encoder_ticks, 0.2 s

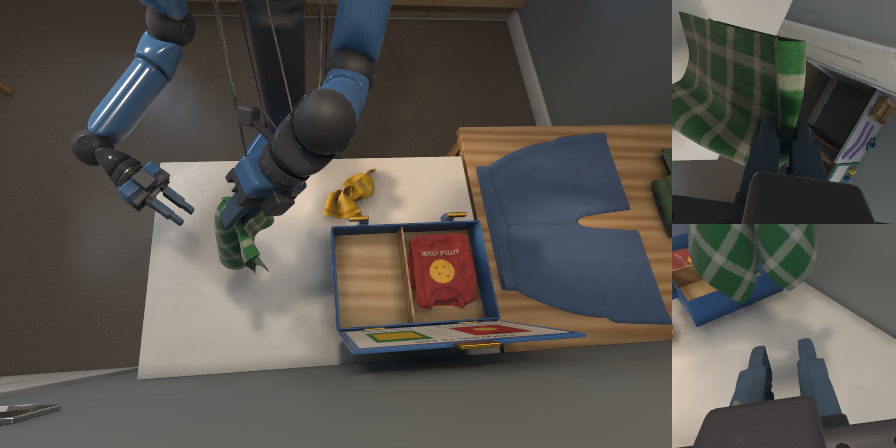R joints 31 -6 91 72 -82 -104, 477 -207 213, 57 75 -32, 82 -55 18, 24. L joints -16 26 108 33 -103 55, 566 -46 434, 25 -62 -75, 29 -69 67, 13. Torso joints 832. Base. Camera 751 64 947, -31 9 -95, 6 100 7
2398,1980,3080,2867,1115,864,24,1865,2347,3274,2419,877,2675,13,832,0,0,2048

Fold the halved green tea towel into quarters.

2377,1993,2999,2961,1150,823,24,1865,2347,3274,2419,877,2675,8,832,0,0,2048
